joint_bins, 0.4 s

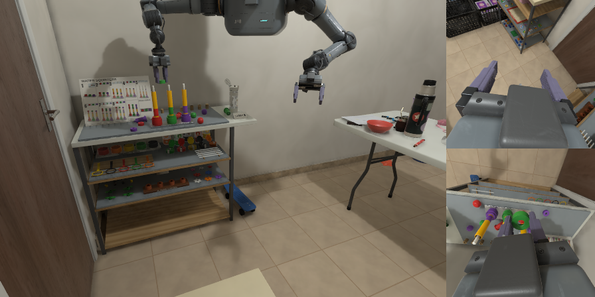R joints 87 85 -104 124 -76 -10 70, 321 -417 1127, 0 0 -100, 85 -53 0, 36. L joints -47 42 -3 134 11 -38 35, 357 320 1083, 78 0 -62, 0 -100 0, 94. Torso joints 653. Base. Camera 1468 312 1326, -86 -29 -41, -32 95 0

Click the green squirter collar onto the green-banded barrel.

128 128 128 128 128 128 128 0 128 128 128 128 128 128 128 255 128 158 152 81
